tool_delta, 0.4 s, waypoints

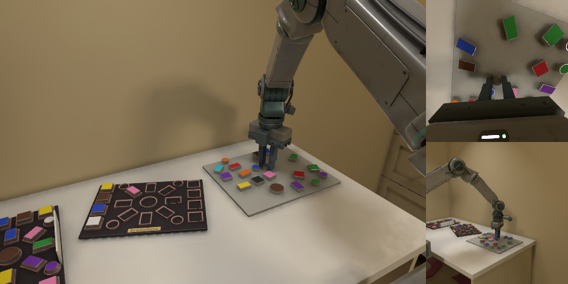R 152 444 747, -1 100 -1, 74 0 -67, 21. Base. Camera 469, 0 45 89, 100 1 0

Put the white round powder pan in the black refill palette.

R495497480500500499494
